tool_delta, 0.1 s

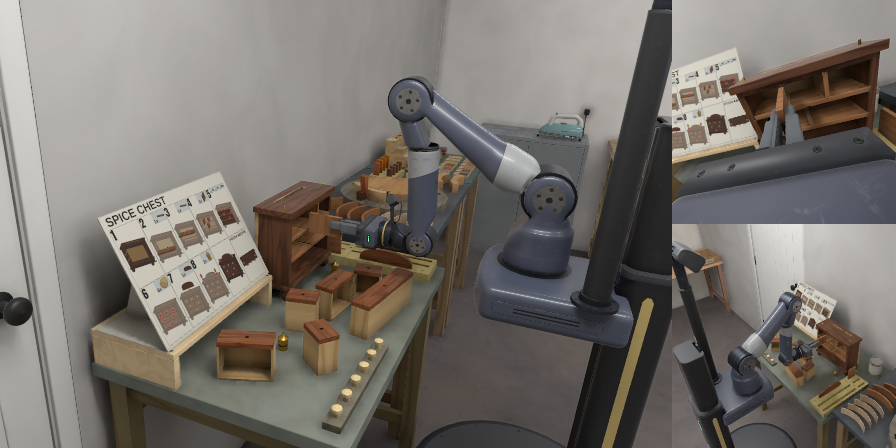R 26 479 1294, -93 0 37, 37 -1 93, 8. Base. Camera 685, 2 35 94, 100 -5 0

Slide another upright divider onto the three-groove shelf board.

R501500506499500501492
